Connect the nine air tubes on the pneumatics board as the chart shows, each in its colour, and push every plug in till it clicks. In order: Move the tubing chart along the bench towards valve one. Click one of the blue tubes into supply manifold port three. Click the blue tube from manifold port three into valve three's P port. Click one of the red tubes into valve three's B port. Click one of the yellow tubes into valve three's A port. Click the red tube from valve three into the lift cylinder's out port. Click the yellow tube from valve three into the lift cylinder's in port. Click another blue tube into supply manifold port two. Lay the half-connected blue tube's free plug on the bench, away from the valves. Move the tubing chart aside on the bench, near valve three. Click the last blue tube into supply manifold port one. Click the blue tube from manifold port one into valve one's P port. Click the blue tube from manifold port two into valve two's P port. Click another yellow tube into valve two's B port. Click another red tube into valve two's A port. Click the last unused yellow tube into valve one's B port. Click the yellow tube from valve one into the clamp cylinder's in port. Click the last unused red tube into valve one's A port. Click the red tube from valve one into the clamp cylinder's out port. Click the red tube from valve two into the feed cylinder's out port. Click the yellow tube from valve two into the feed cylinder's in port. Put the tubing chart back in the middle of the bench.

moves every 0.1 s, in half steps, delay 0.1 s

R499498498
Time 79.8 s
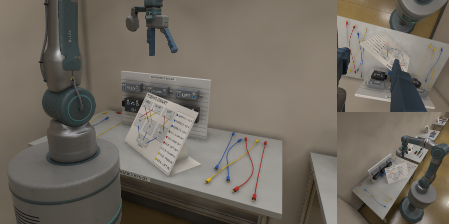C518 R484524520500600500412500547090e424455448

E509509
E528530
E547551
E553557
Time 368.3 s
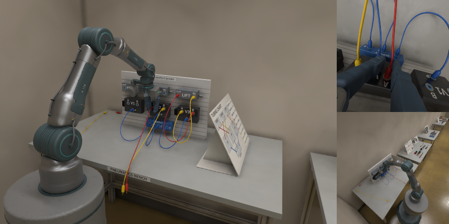C518 R479610596510597523409500542020e429510506

R491452485500498500500
R481438478500488500500
R470436477499476503500
R455448475498462505500
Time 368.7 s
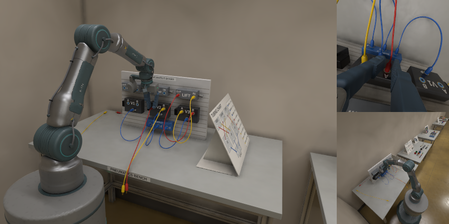C518 R477602593510597524408500538020e426507501

R442462474498452505500
R435476474495448505500
R431484475495448507500
R430492477494448506500
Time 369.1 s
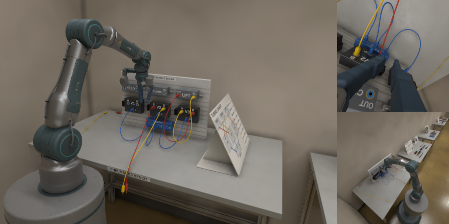C518 R466593587499597523400498506020e421503494

R431496476494446506500
R432498477493446505500
R433500478493448504500
R434504477492448504500
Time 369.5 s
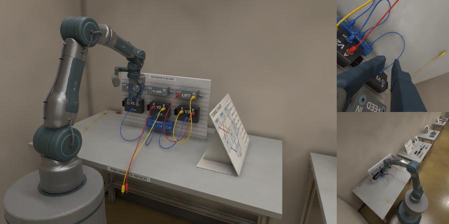C518 R449593582486598515408493461020e417501492

R436506477494446504500
R437506477494446503500
R437508478493446502500
R438510479493446502500
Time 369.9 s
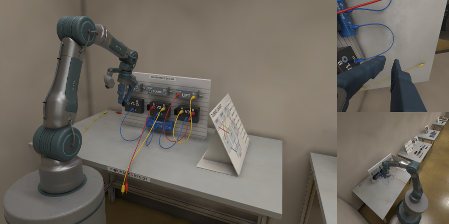C518 R435594578481598503431489428020e414501493

R440510479492448500500
R440510479492448499500
R441512479493446500500
R442514480493446499500
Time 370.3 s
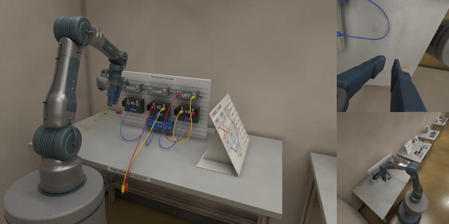C518 R424597574482598491460485409020e411501494

R445516481495446498500
R444516480496446499500
R443516479496448499500
R444516481496448496500
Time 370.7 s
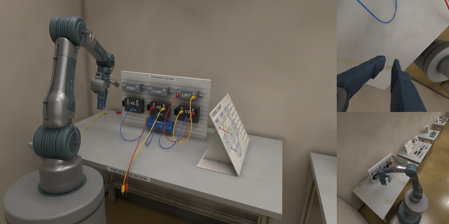C518 R411601570490598481501481402020e406501496

R445518482496446496500
R446520482497446495500
R447522482497446495500
R447524482498446495500
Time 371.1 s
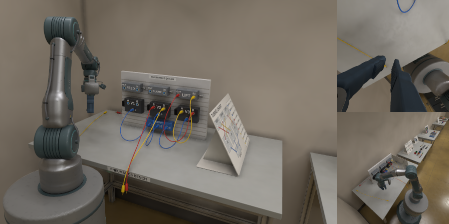C518 R398606566504597476543477413020e398502497

R448526483498448495500
R448528484498448496500
R449530483498448496500
R449534485501446496500
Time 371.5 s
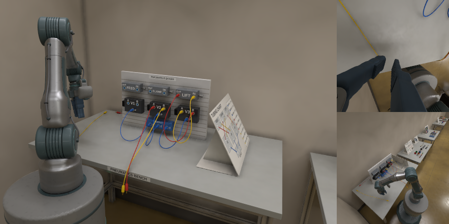C518 R387611564516596478570473434020e393502498

R450538486502446496500
R455544486501448494500
R462548487502450495500
R474550488503454497500
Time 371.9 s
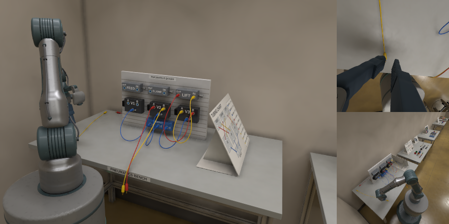C518 R375622561529595489591469472020e384504499

R487548491504462499500
R501544494502476500500
R507536495500490500500
R506520498
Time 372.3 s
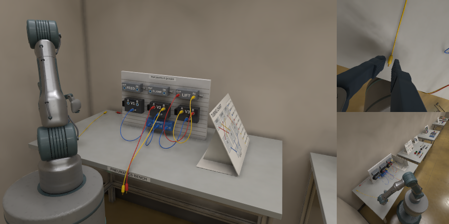C518 R373633560533594497594467494020e381506501

R504504498502500502500
hold
hold
hold
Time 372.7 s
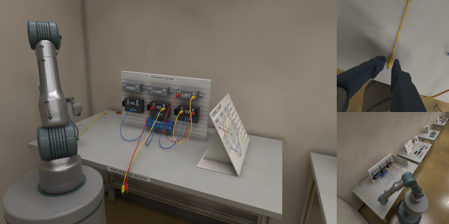C518 R374635559532595498595468494020e381506501

hold
hold
hold
R502498498
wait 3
R506506496
R510518495
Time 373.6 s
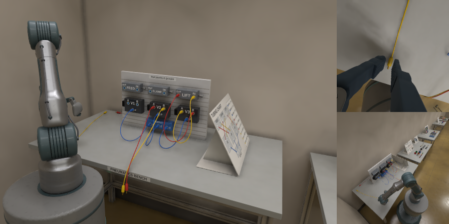C518 R374635560532595498595468494020e381506501

R514528495
R516532495500500498500
R516530495
R512522497
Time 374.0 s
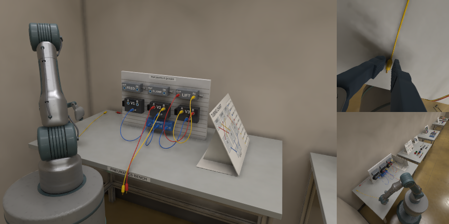C518 R377641559533594497594467494020e381508505

R510514497
R508508497
R504506498
R500506498
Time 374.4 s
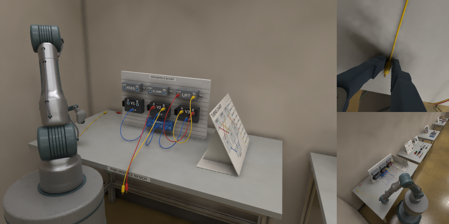C518 R379645559533594497594467494020e380509507

R498504496
R500504496
R500506496
R502506496500500500490
hold
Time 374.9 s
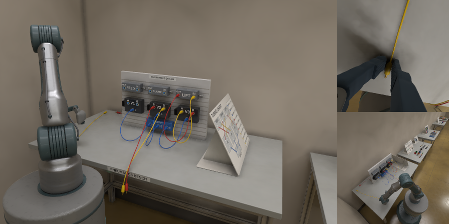C518 R378646559532595498594468494018e380509508

hold
R502502498
hold
R502502498500500500497
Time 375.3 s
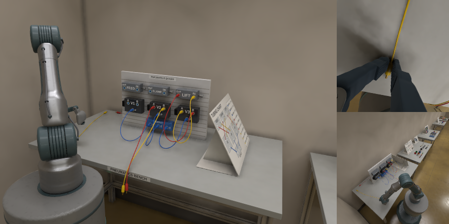C518 R378646559533595498594467494011e380510508

R502502498500500500497
R502502498500500500497
R502502498500502500504
hold
R502502498500500500500
hold
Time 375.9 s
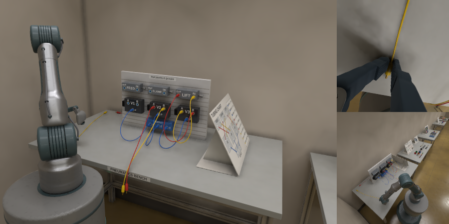C518 R378646559533594498594467494011e380510508

hold
R502478496
R502450494500504500500
R499424480500510502500
R497410468498518502500
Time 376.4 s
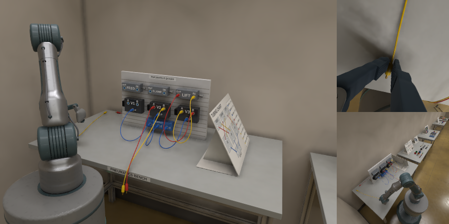C518 R379639558532595497594468492011e383505501

R496398460498524502500
R496390456498530502500
R499388455499534504500
R503390456497536505500
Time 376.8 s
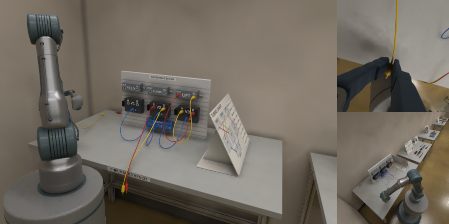C518 R378620551530595493592470477011e388499488

R505394456497538505500
R506398457500540504500
R508400458500542504500
R512402461499544505500
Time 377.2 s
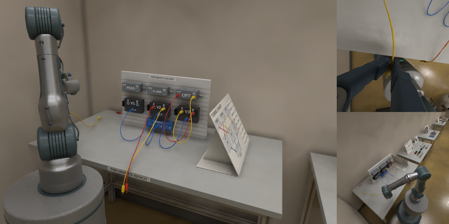C518 R378597542522596486583474452011e396495471

R515406462499546506500
R519412463502548506500
R520416463503550506500
R524420465503550505500
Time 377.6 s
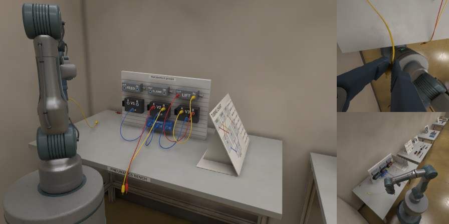C518 R382575532510598481560479423011e403495454

R527426468502550504500
R531430469503550504500
R534434471506550502500
R536438474506552502500
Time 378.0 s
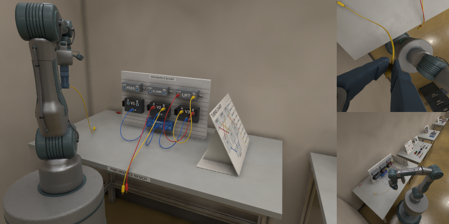C518 R388559526499598483527484405011e404496443

R540444478504552501500
R544450483504552500500
R546458487504552500500
R549462490506554499500
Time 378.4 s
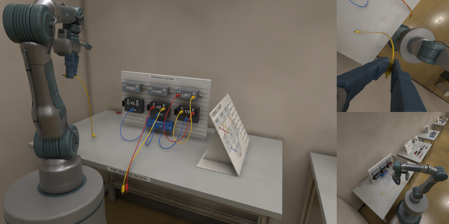C518 R396549522492599488493487401011e401497437

R554470496506554499500
R556478504504554499500
R558490515503554497500
R560500526504552495500
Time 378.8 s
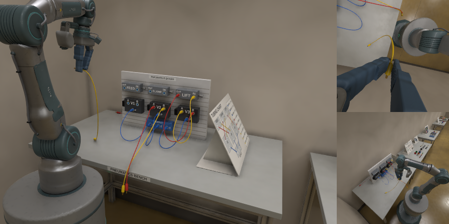C518 R407542521488599496453490412011e396498434

R558512535504552495500
R556524544503552497500
R552536553503550497500
R550544560502548497500
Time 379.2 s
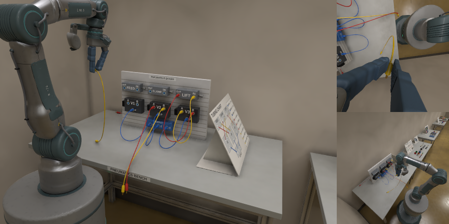C518 R421546530489599503419493441011e395496443

R545550563502546497500
R544556568503544495500
R539562573502542494500
R535566574503542497500
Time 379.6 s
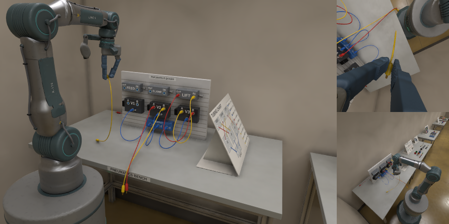C518 R432557544493600507404495473011e400495456

R531568577503540497500
R531570579503538496500
R528574580504534496500
R528578582504532498500
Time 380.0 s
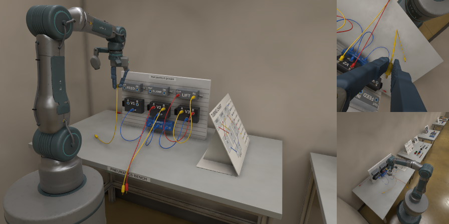C518 R439572561497600508400497503011e406495472

R526578582502532498500
R523580584501530496500
R520582584503526495500
R521580583503524497500
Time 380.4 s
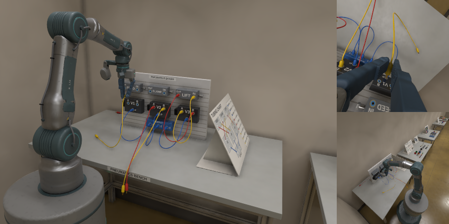C518 R445589580501600509404499527011e413500491

R519574574503520497500
R515564565501516497500
R512548551502510499500
R511532539
